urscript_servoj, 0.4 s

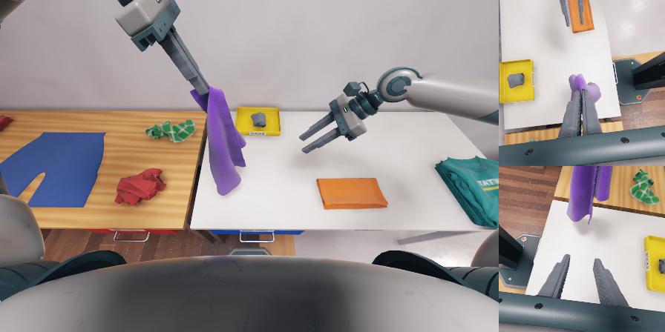R joints 92 64 -97 123 110 -55 -39, 493 -190 1134, 0 59 -81, 100 0 0, 44. L joints 102 43 -71 116 115 -89 -10, 492 111 1337, 0 -37 -93, -100 -1 0, 4. Torso joints 856. Base. Head 0 57. Camera 125 -1 1567, 54 0 -84, 0 -100 0
servoj([1.6074, 1.1181, -1.6934, 2.1428, 1.9141, -0.9653, -0.6806]) # right
rq_move(167) # right
servoj([1.7869, 0.7447, -1.2358, 2.0300, 2.0086, -1.5465, -0.1761]) # left
rq_move(247) # left
set_torso([0.856])
set_base([0.000, 0.000, 0.0000])
set_head([0.0005, 0.9996])

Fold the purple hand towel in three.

servoj([1.3552, 1.1076, -1.6436, 2.0564, 2.0812, -0.7225, -0.9956]) # right
servoj([1.7863, 0.7447, -1.2349, 2.0281, 2.0102, -1.5474, -0.1813]) # left
rq_move(255) # left
set_base([0.000, 0.000, 0.0002])
set_head([-0.0007, 0.9990])
